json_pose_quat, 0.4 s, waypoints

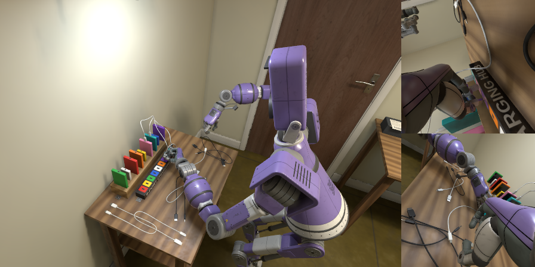R 463 -268 120, 1 3 -100, 34 94 3, 16, tips 17 25 106, 17 68 108, 7 44 74, -10 41 66. L 625 -38 67, 94 -3 -33, 3 100 -1, 1, tips 16 -38 124, 23 -55 125, 6 -55 125, -10 -43 56. Base. Camera 176 765 1049, 24 -71 -66, -92 -38 8
{"right": {"position": [0.463, -0.268, 0.120], "rotation": [0.002, 0.172, 0.985, 0.017], "gripper": 0.016, "thumb": [0.017, 0.025, 0.106], "index": [0.017, 0.068, 0.108], "middle": [0.007, 0.044, 0.074], "ring": [-0.010, 0.041, 0.066]}, "left": {"position": [0.625, -0.038, 0.067], "rotation": [0.577, 0.009, 0.817, -0.010], "gripper": 0.001, "thumb": [0.016, -0.038, 0.124], "index": [0.023, -0.055, 0.125], "middle": [0.006, -0.055, 0.125], "ring": [-0.010, -0.043, 0.056]}, "base": [0.000, 0.000, 0.000]}

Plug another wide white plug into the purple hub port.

{"right": {"position": [0.463, -0.267, 0.120], "index": [0.017, 0.069, 0.108], "middle": [0.007, 0.044, 0.073], "ring": [-0.010, 0.041, 0.065]}, "left": {"position": [0.622, -0.037, 0.060], "rotation": [0.577, 0.009, 0.817, -0.011], "gripper": 0.000, "thumb": [0.023, -0.076, 0.102], "index": [0.019, -0.032, 0.113], "middle": [0.005, -0.036, 0.114]}}
